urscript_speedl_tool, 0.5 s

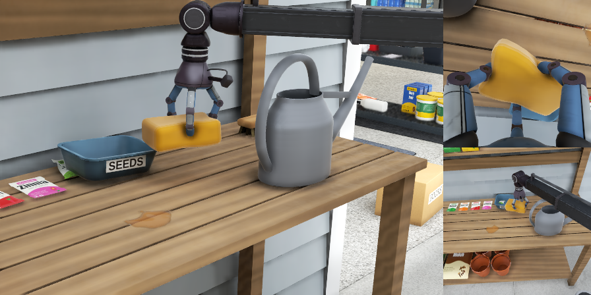R -52 435 1599, -1 100 -1, -90 -1 -44, 79, tips 0 -47 147, 42 24 147, -41 23 147. Camera 571, 1 29 96, 100 -4 0

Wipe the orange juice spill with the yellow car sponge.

speedl(in_tool([0.156, 0.116, 0.003, -0.01, -0.01, 0.64]), a=5)
rq_move(140)
set_thumb([0.000, 0.000, 0.000])
set_index([0.000, 0.000, 0.000])
set_middle([0.000, 0.000, 0.000])
